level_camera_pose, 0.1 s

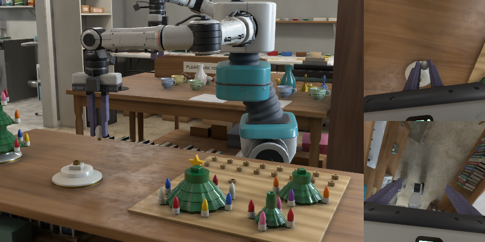R -101 171 1953, 0 100 0, 17 0 99, 128. L -233 327 1276, 0 100 0, 99 0 -16, 22. Base. Camera 1203, 0 23 97, 100 0 0
R475543738500600500517500599128 L442582569500600500599500484022 B500500500

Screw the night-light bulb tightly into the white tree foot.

L439582565500600500600500500018
